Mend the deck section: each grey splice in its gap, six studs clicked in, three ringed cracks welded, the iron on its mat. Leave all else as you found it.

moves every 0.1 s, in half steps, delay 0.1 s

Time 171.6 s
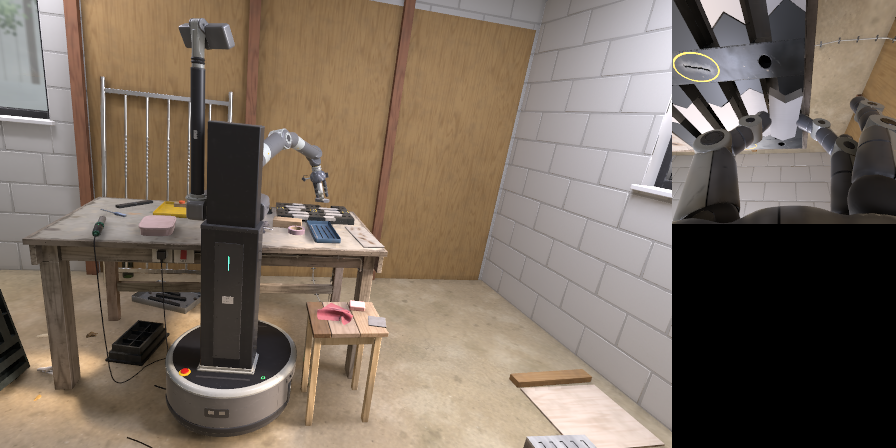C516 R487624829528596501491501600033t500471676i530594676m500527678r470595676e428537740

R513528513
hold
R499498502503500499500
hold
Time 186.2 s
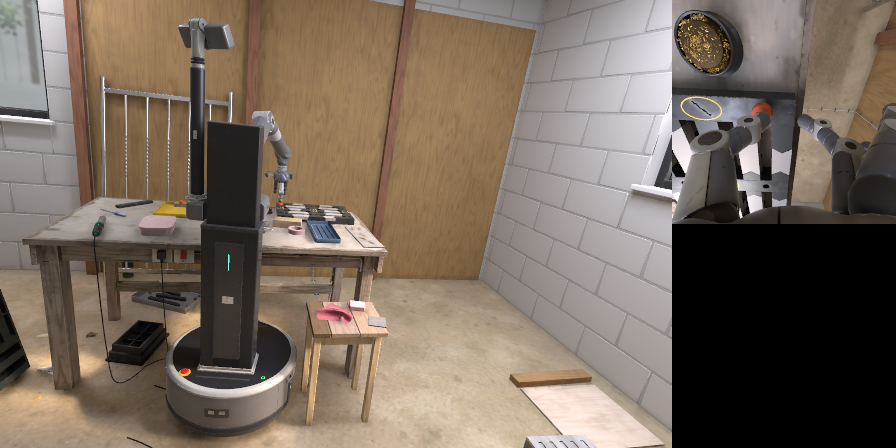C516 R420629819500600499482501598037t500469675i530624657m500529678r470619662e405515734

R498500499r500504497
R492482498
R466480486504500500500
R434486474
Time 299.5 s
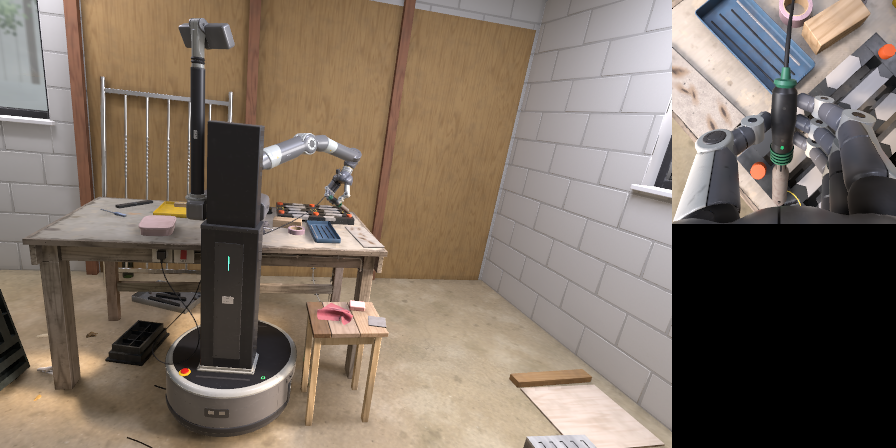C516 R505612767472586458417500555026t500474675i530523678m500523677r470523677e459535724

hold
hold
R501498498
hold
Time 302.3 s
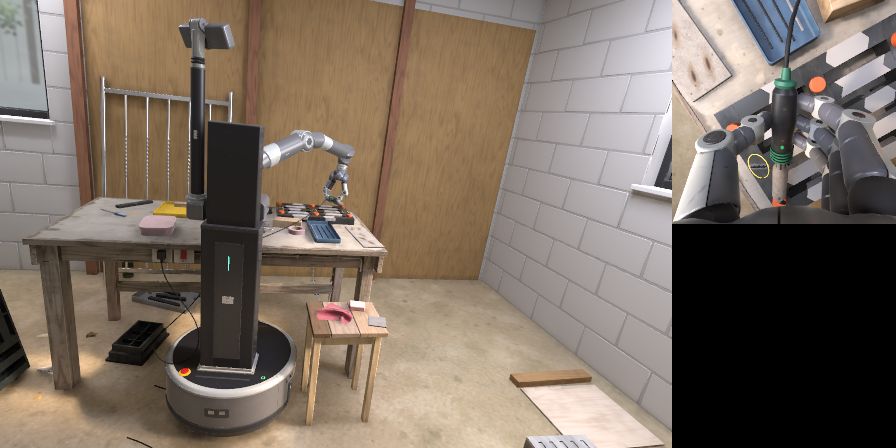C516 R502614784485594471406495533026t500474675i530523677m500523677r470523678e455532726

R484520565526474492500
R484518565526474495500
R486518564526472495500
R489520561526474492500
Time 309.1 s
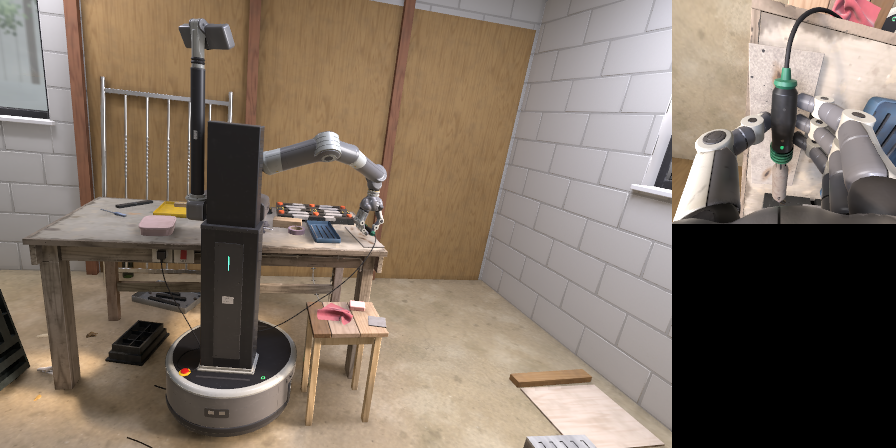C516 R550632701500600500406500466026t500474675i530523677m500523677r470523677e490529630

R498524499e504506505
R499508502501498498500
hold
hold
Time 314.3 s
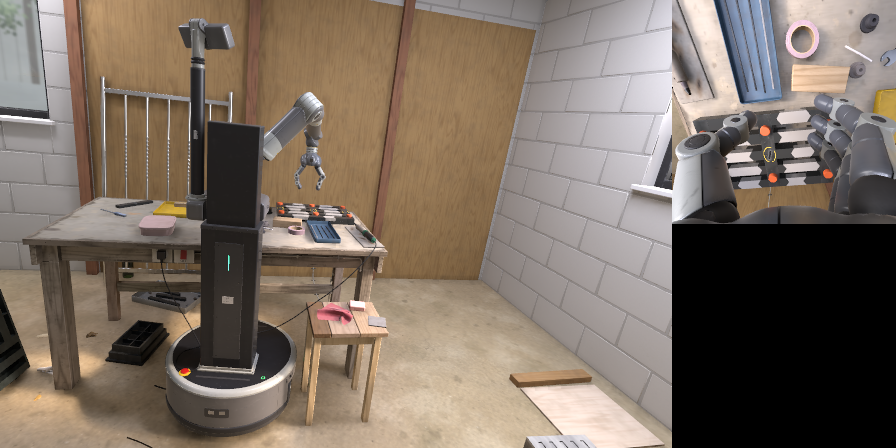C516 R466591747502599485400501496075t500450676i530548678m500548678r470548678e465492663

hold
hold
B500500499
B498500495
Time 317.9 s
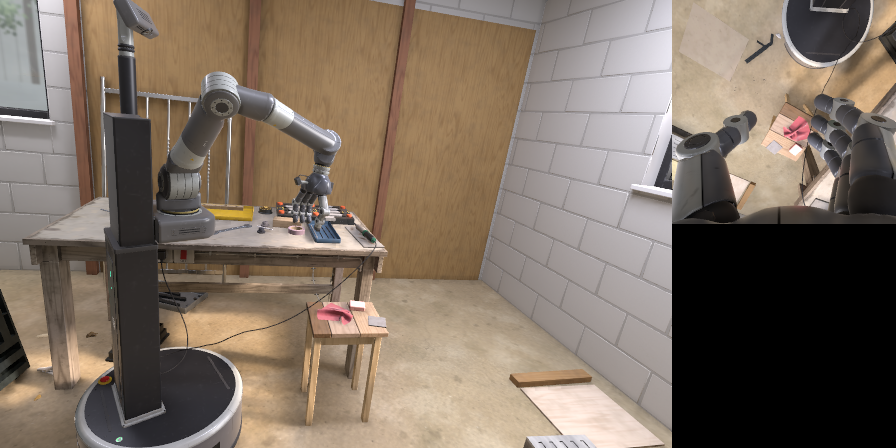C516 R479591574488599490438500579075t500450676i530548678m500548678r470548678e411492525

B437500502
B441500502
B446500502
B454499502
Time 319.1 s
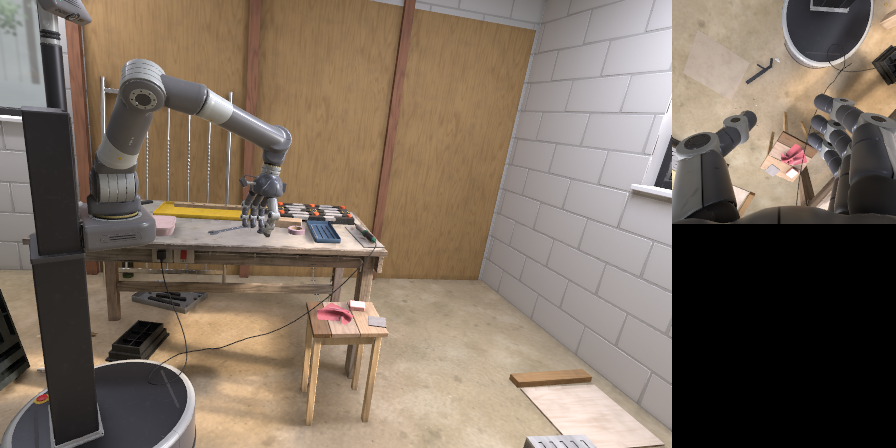C516 R443591546489599490438500578075t500450676i530548678m500548678r470548678e375492497

hold
B500500500
hold
hold
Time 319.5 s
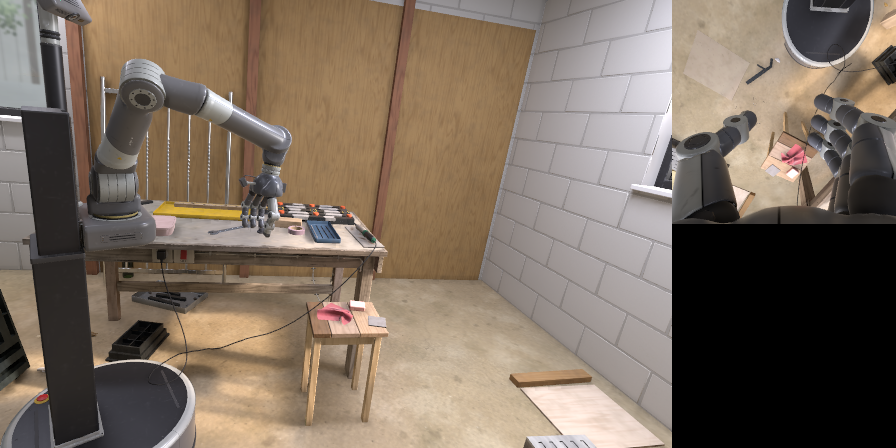C516 R443591546488599490438500578075t500450676i530548678m500548678r470548678e375492497

B499500502
B496500508
B491500516
B487500524
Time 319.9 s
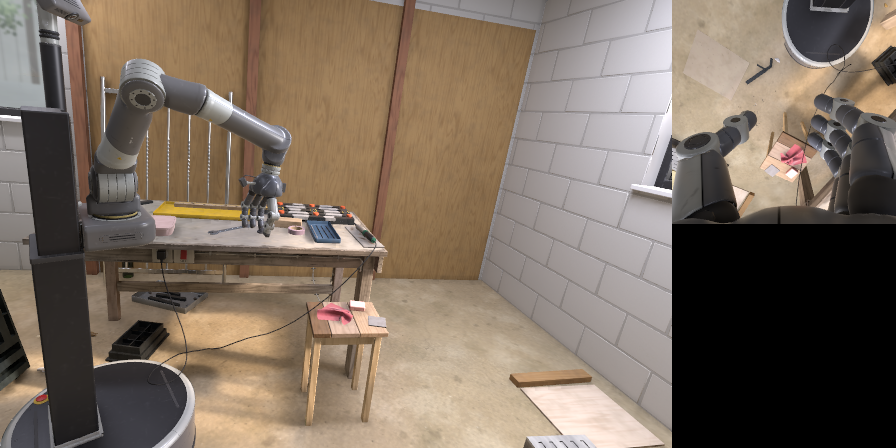C516 R442591547488599490437500578075t500450676i530548678m500548678r470548678e375492497

B482500532
R507506504 B476499542
R515512507 B473499549
B472499553
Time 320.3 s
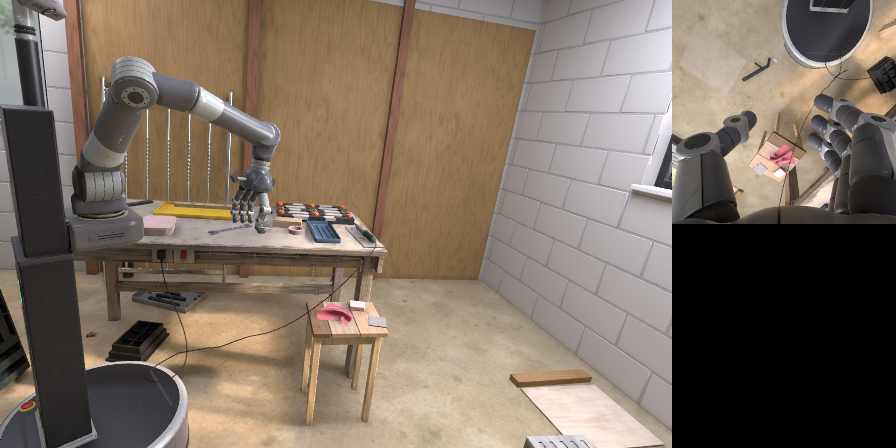C516 R432589554490599489430501572075t500450676i530548678m500548678r470548678e374493498

B469498559
B467498566
R491494499 B465497570
B461497573
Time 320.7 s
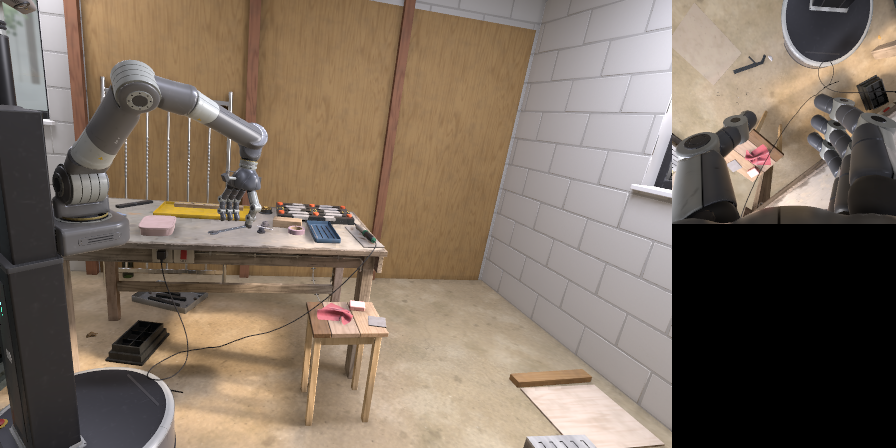C516 R419591567491599487418500557075t500450676i530548678m500548678r470548678e368493500

B458497574
B457497577
B456496579
B456496580
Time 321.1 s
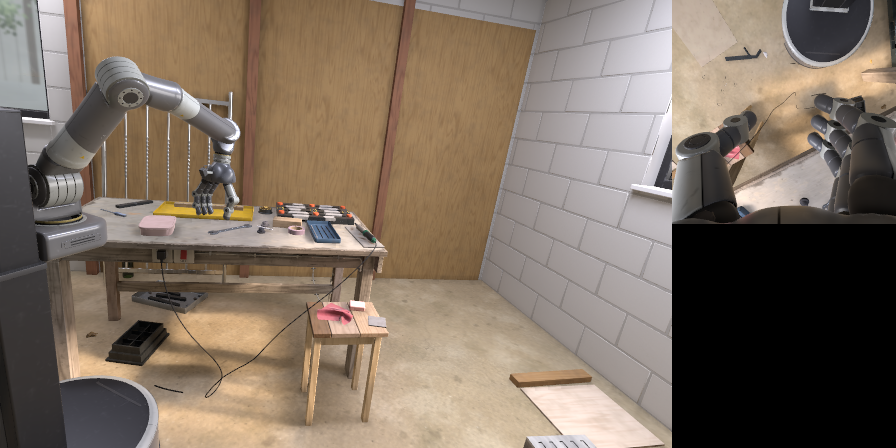C516 R394591576495599486407500537075t500450676i530548678m500548678r470548678e360492499

B456496579
R500500500 B457497577
B459497575
B460497574
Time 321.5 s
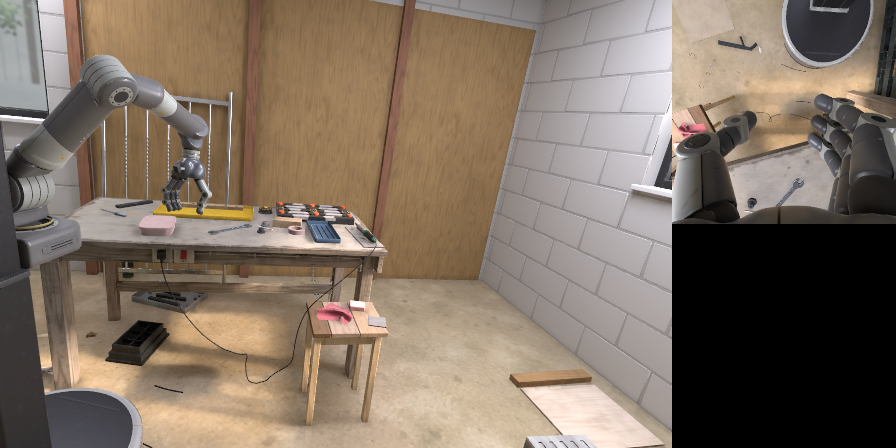C516 R366591580499599485401501513075t500450676i530548678m500548678r470548678e353492497

B462497570
B465497565
B468497560
R502500501 B471498553
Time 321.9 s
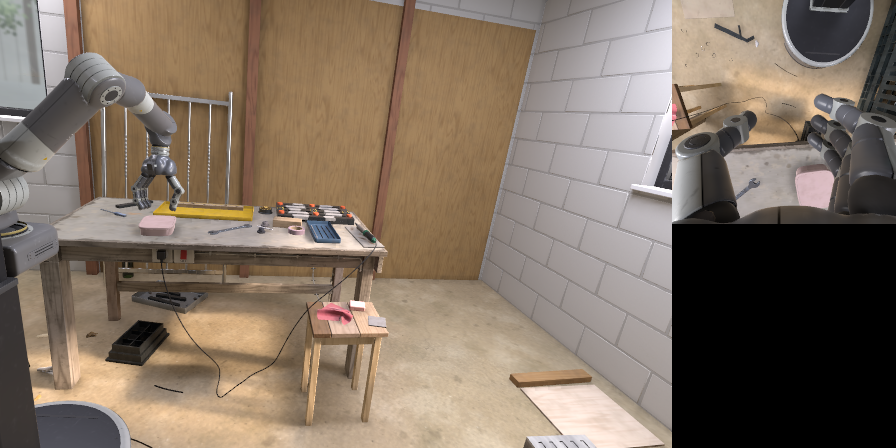C516 R342591578502599485400501491075t500450676i530548678m500548678r470548678e347492494

B474498545
B478498540
B482499532
B486499524
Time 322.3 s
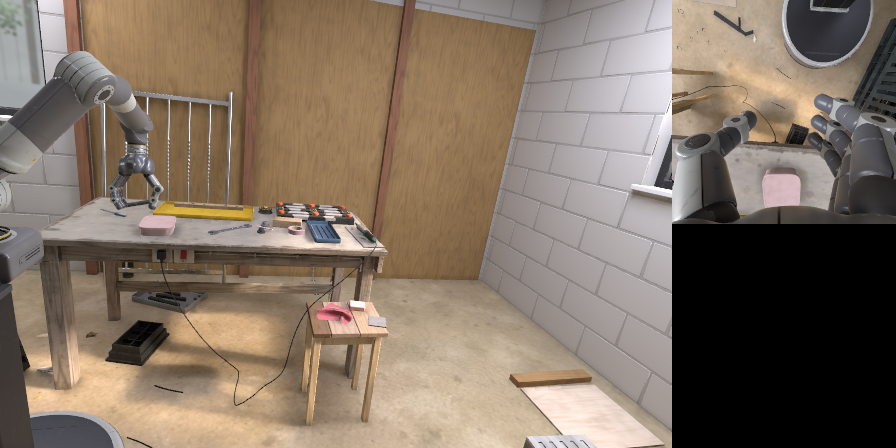C516 R326591573504599486403501476075t500450676i530548678m500548678r470548678e343492491

R503500499 B491499518
R503500499 B496499511
hold
hold
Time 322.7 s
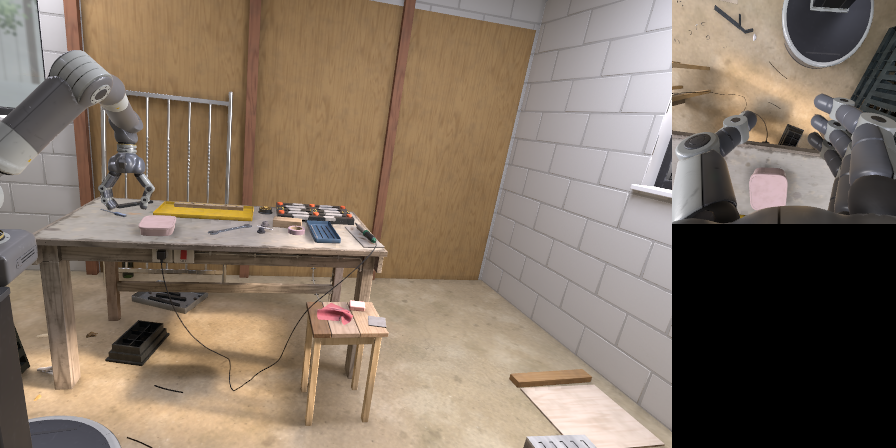C516 R321591570505599486404501471075t500450676i530548678m500548678r470548678e343492490

hold
R500500500
hold
hold
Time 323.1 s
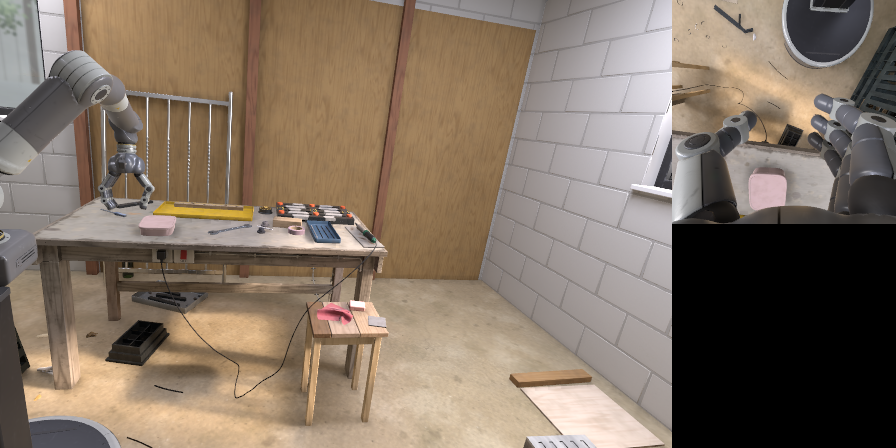C516 R321591571505599486405500470075t500450676i530548678m500548678r470548678e342492490

hold
B500500500
hold
hold
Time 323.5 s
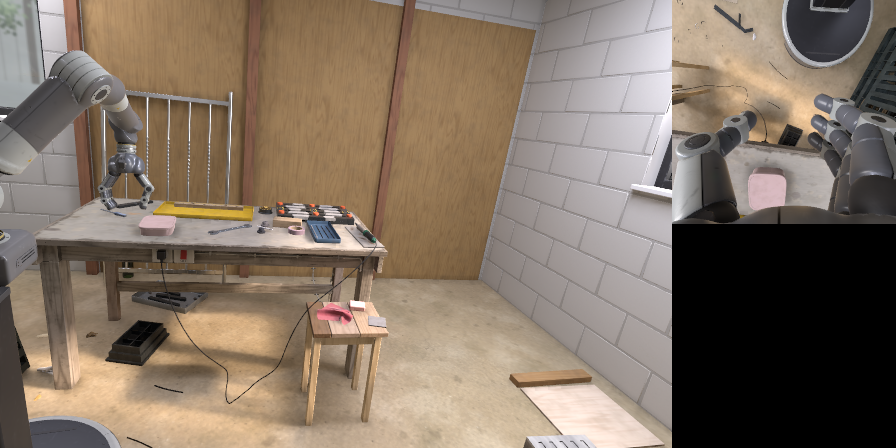C516 R321591571505599486405500470075t500450676i530548678m500548678r470548678e342492490

hold
hold
hold
hold
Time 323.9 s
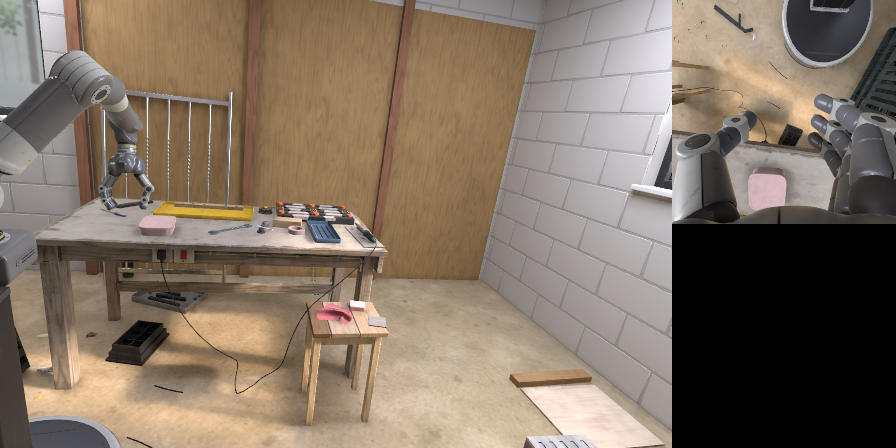C516 R321591571505599486405500470075t500450676i530548678m500548678r470548678e342492490

hold
hold
hold
hold
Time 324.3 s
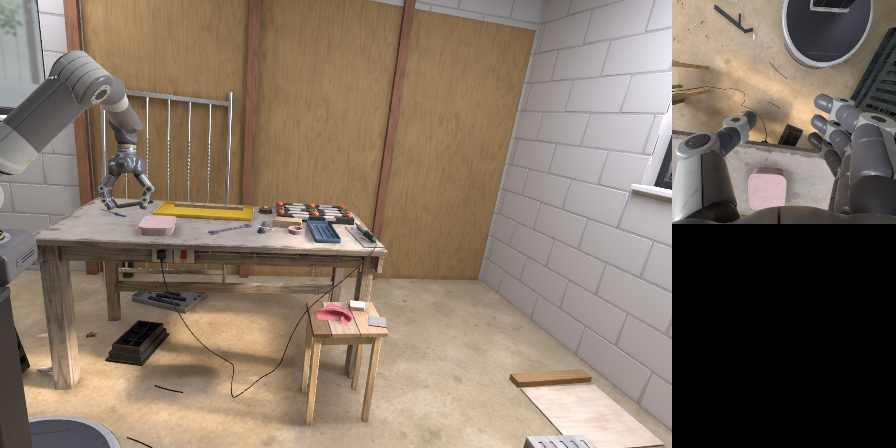C516 R321591571505599486405500470075t500450676i530548678m500548678r470548678e342492490

hold
hold
hold
hold
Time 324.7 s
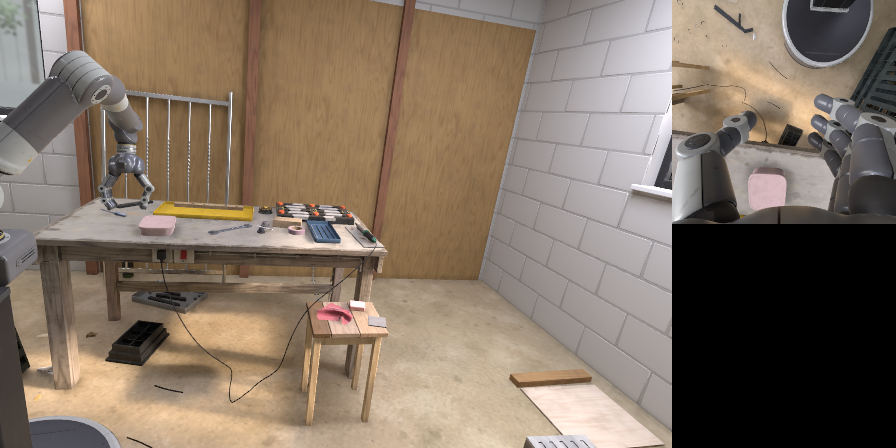C516 R321591571505599486405500470075t500450676i530548678m500548678r470548678e342492490

hold
hold
hold
hold
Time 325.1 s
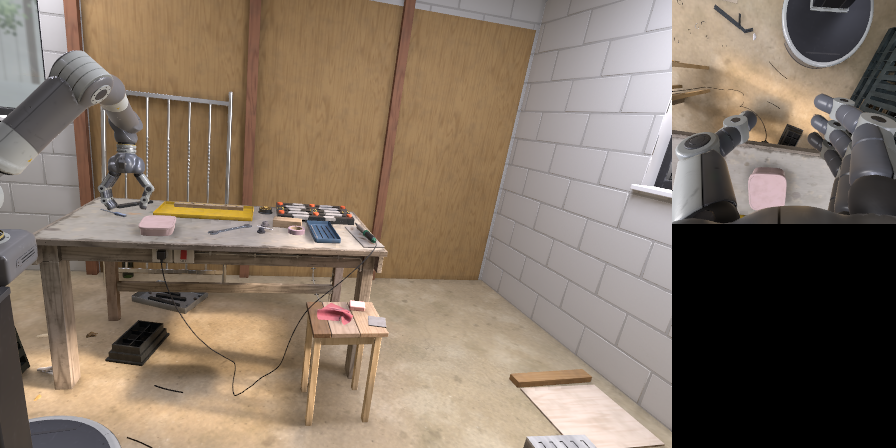C516 R321591571505599486405500470075t500450676i530548678m500548678r470548678e342492490

hold
hold
hold
hold
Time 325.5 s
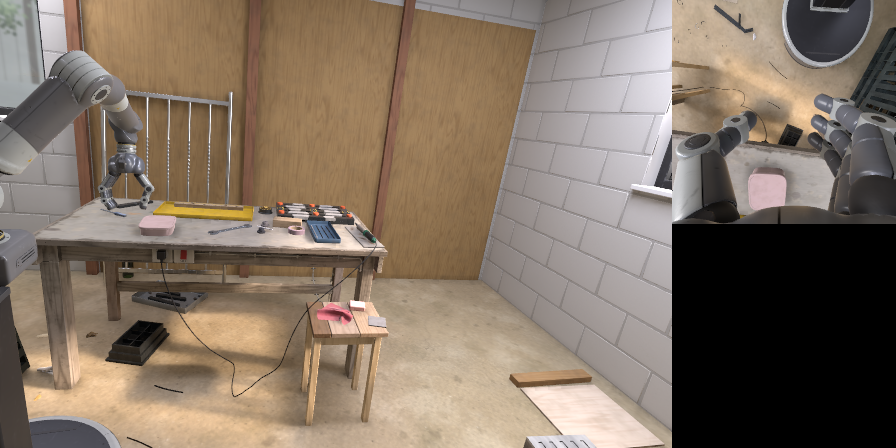C516 R321591571505599486405500470075t500450676i530548678m500548678r470548678e342492490

hold
hold
hold
hold
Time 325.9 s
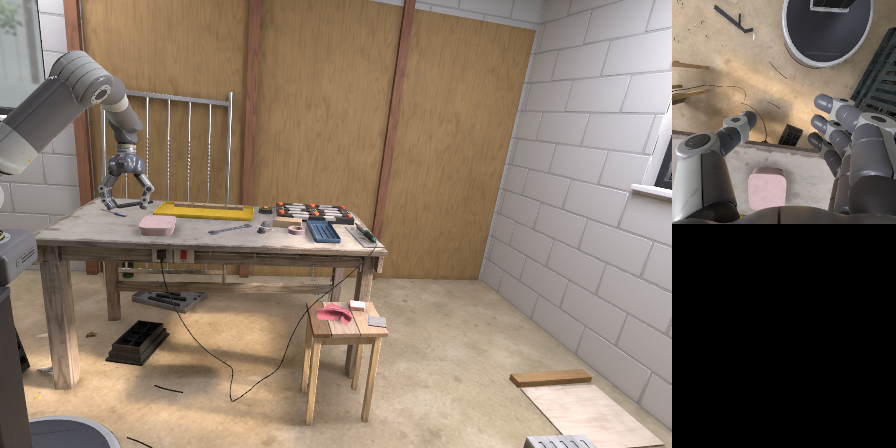C516 R321591571505599486405500470075t500450676i530548678m500548678r470548678e342492490

hold
hold
hold
hold
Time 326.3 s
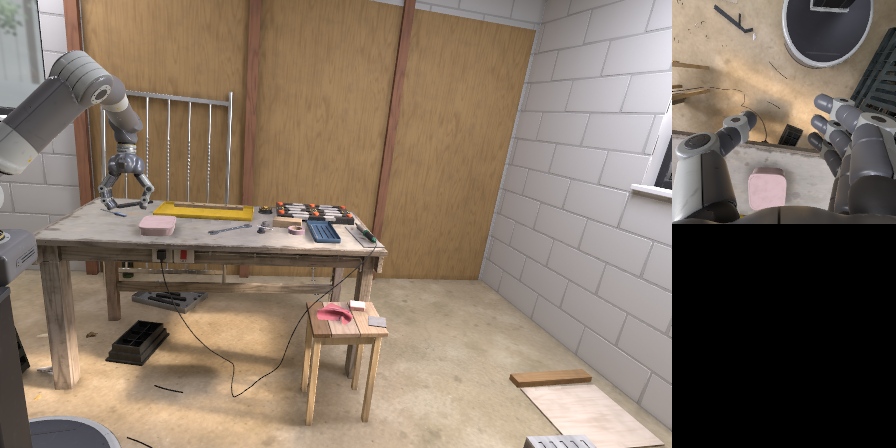C516 R321591571505599486405500470075t500450676i530548678m500548678r470548678e342492490

hold
hold
hold
hold
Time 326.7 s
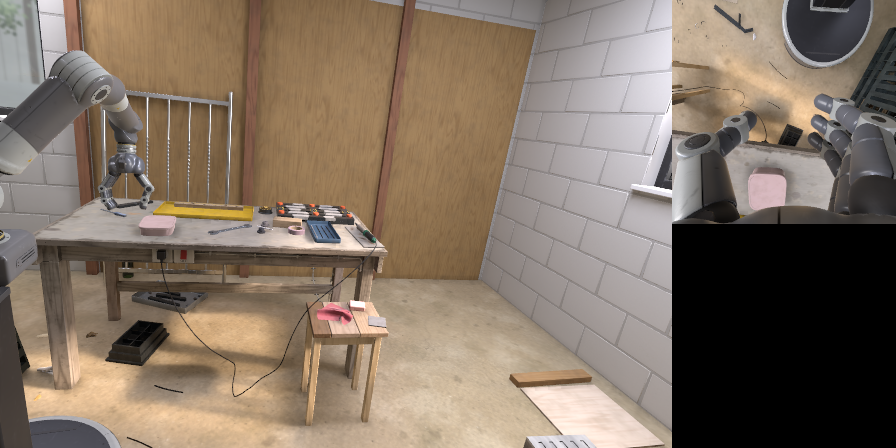C516 R321591571505599486405500470075t500450676i530548678m500548678r470548678e342492490

hold
hold
hold
hold
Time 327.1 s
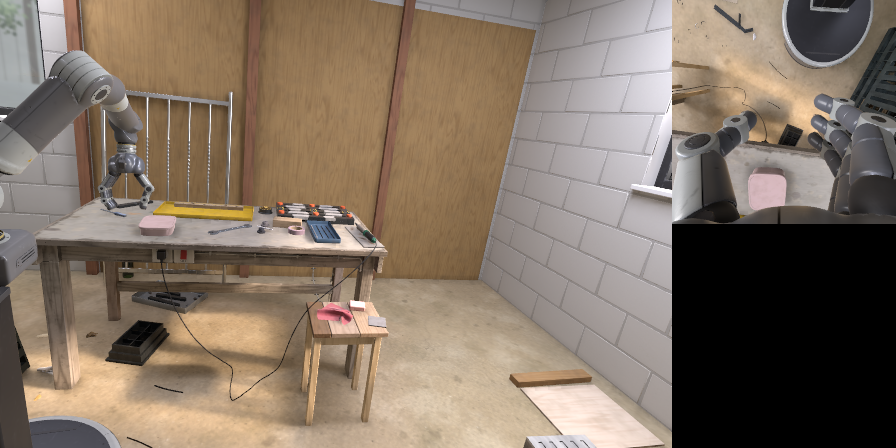C516 R321591571505599486405500470075t500450676i530548678m500548678r470548678e342492490

hold
hold
hold
hold
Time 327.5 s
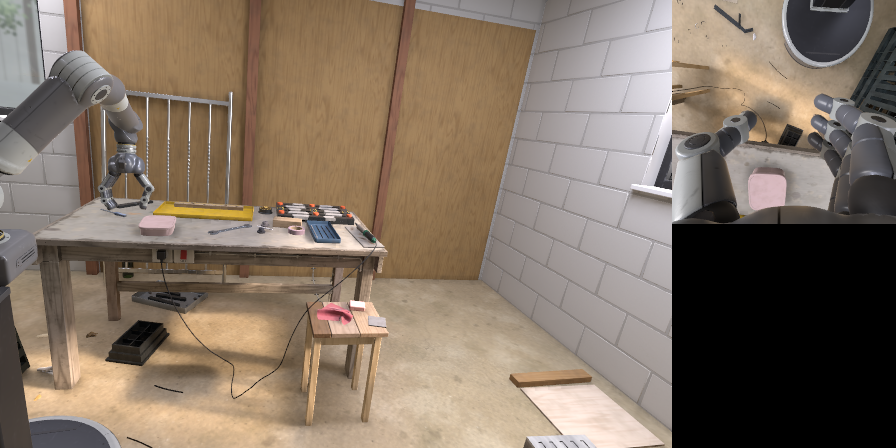C516 R321591571505599486405500470075t500450676i530548678m500548678r470548678e342492490

hold
hold
hold
hold
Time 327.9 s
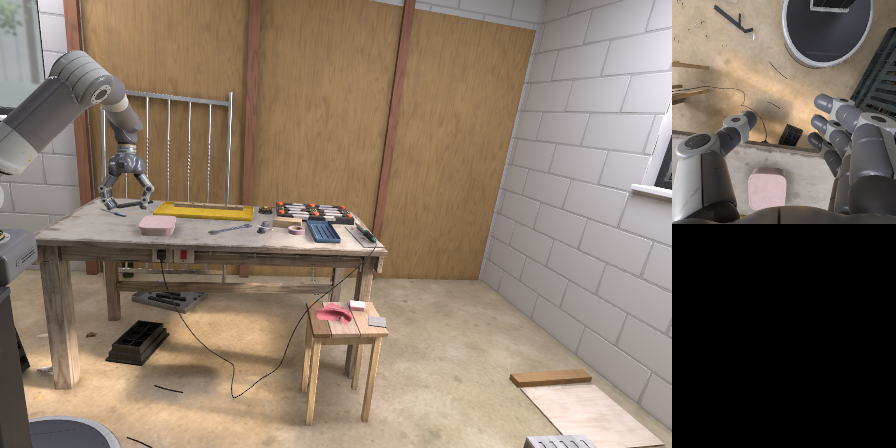C516 R321591571505599486405500470075t500450676i530548678m500548678r470548678e342492490

hold
hold
hold
hold
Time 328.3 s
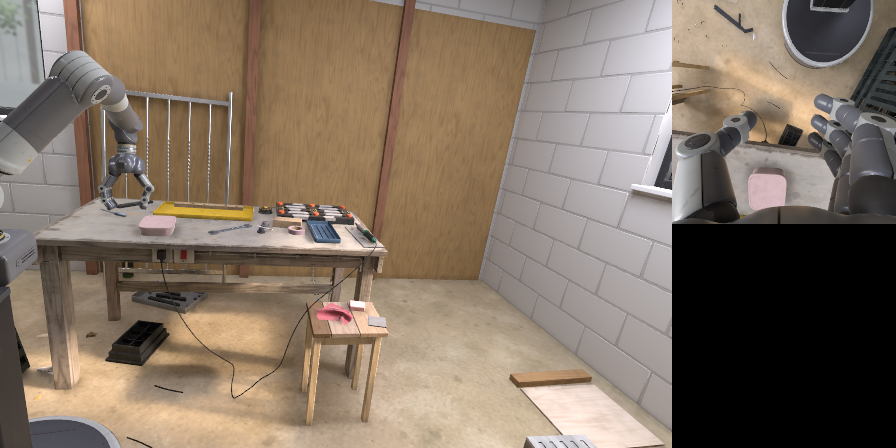C516 R321591571505599486405500470075t500450676i530548678m500548678r470548678e342492490

done
